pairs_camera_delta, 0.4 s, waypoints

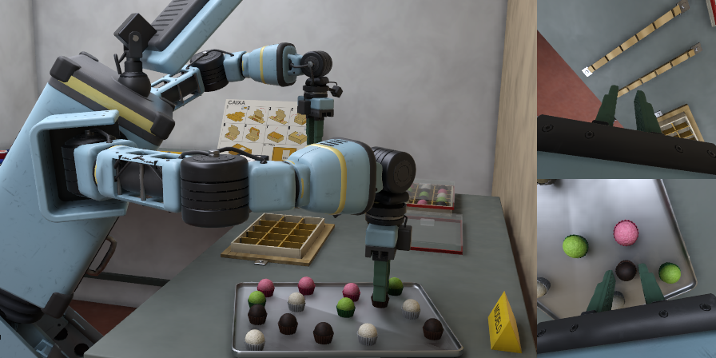R 192 188 1126, -1 98 22, 27 -21 94, 35. L 124 -101 1789, -1 98 22, 48 19 -86, 25. Base. Camera 458, 1 -98 -22

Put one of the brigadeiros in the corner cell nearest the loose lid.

R: position x=+0 y=+0 z=+0 grip=-4 | L: rotation rx=+0.0 ry=+0.0 rz=+0.0
